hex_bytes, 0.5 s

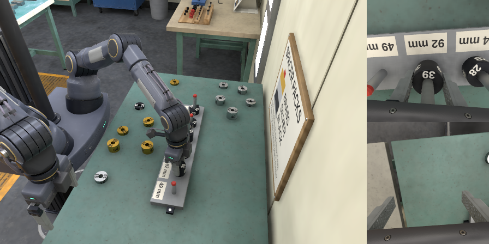R -295 604 368, 0 100 0, 19 0 98, 110. L -9 762 608, 5 100 -2, 34 0 94, 46. Base. Camera 1666, 0 67 74, 100 -1 0

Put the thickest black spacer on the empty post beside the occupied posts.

80080080080080080000080380182D7FC8088006BD800800800
